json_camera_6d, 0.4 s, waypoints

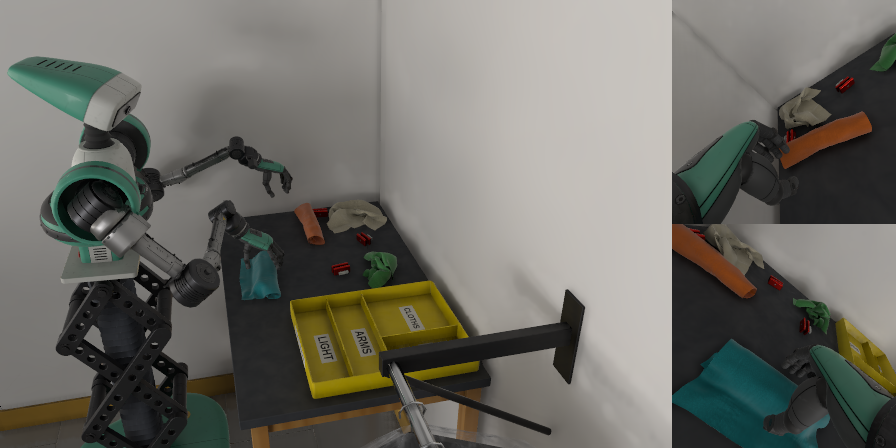R -226 122 1968, 2 88 48, 99 -10 14, 74, tips 15 2 125, 21 91 125, 4 91 125, -12 92 122, -27 92 108. L -196 -112 2207, 15 85 51, -90 33 -28, 36, tips 15 -21 124, 21 -72 125, 4 -72 125, -13 -72 122, -27 -75 109. Base. Camera 1069, -3 -88 -47
{"right": {"position": [-0.226, 0.122, 1.968], "rotation": [-0.166, -0.467, 0.868, 0.986, -0.096, 0.137], "gripper": 0.074, "thumb": [0.015, 0.002, 0.125], "index": [0.021, 0.091, 0.125], "middle": [0.004, 0.091, 0.125], "ring": [-0.012, 0.092, 0.122], "little": [-0.027, 0.092, 0.108]}, "left": {"position": [-0.196, -0.112, 2.207], "rotation": [0.401, 0.418, -0.815, -0.904, 0.327, -0.277], "gripper": 0.036, "thumb": [0.015, -0.021, 0.124], "index": [0.021, -0.072, 0.125], "middle": [0.004, -0.072, 0.125], "ring": [-0.013, -0.072, 0.122], "little": [-0.027, -0.075, 0.109]}, "base": [0.000, 0.000, 0.000]}

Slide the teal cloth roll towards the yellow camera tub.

{"right": {"position": [-0.223, 0.144, 1.980], "rotation": [-0.158, -0.462, 0.873, 0.987, -0.097, 0.127], "gripper": 0.074, "thumb": [0.015, 0.002, 0.125], "index": [0.021, 0.091, 0.125], "middle": [0.004, 0.091, 0.125], "ring": [-0.012, 0.092, 0.122], "little": [-0.028, 0.094, 0.108]}, "left": {"position": [-0.196, -0.112, 2.206], "rotation": [0.401, 0.418, -0.815, -0.904, 0.327, -0.277], "gripper": 0.036, "thumb": [0.015, -0.021, 0.124], "index": [0.021, -0.072, 0.125], "middle": [0.004, -0.072, 0.125], "ring": [-0.013, -0.072, 0.122], "little": [-0.027, -0.075, 0.109]}, "base": [0.000, 0.000, 0.000]}
